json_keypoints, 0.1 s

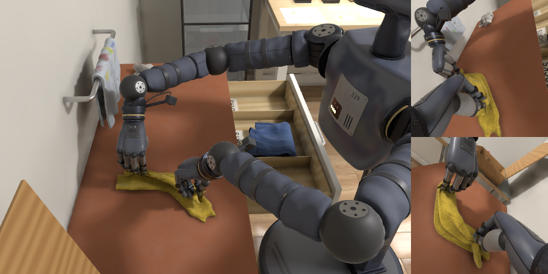R 641 -106 796, 1 3 -100, 23 97 3, 0, tips 15 44 124, 22 52 126, 4 48 126, -13 47 122, -28 49 109. L 510 8 795, 1 -2 -100, -46 89 -2, 0, tips 13 -40 124, 22 -50 126, 5 -51 126, -13 -47 122, -28 -49 109. Base. Camera 671 697 1550, -20 -75 -63, -97 25 0
{"right": {"points": [639.2, -109.8, 916.0, 638.4, -115.8, 795.7, 642.9, -96.3, 796.4], "thumb": [15.5, 44.3, 123.8], "index": [22.0, 52.0, 126.1], "middle": [3.7, 47.9, 126.0], "ring": [-12.6, 46.7, 121.8], "little": [-27.9, 49.1, 109.3]}, "left": {"points": [508.7, 9.6, 915.2, 505.2, 16.7, 795.1, 514.3, -1.1, 795.4], "thumb": [13.2, -39.8, 124.4], "index": [21.7, -50.1, 125.6], "middle": [4.8, -50.8, 126.0], "ring": [-12.6, -47.0, 121.6], "little": [-27.6, -48.7, 109.1]}, "base": [0.0, 0.0, 0.000]}

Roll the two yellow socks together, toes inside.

{"right": {"points": [641.8, -105.8, 903.2, 641.1, -111.7, 782.9, 645.7, -92.3, 783.6], "thumb": [21.1, 82.6, 99.7], "index": [18.3, 27.9, 113.8], "middle": [5.8, 35.3, 118.0], "ring": [-12.6, 47.4, 121.8], "little": [-27.8, 49.4, 109.3]}, "left": {"points": [512.8, 14.1, 902.7, 509.3, 21.1, 782.5, 518.4, 3.3, 782.9], "thumb": [20.8, -80.7, 100.1], "index": [18.2, -25.8, 112.8], "middle": [5.0, -36.7, 118.6], "little": [-27.5, -48.7, 109.1]}}
